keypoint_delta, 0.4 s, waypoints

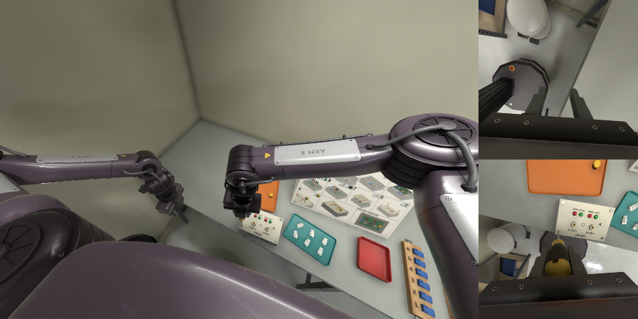R 11 557 213, 0 100 1, 99 0 -14, 33. L -258 654 271, 0 100 0, 23 0 97, 42. Base. Head 20 50. Camera 757, 0 77 64, 100 0 0

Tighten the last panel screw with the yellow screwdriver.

R499501500536499502468499499 L500501500 B500500500
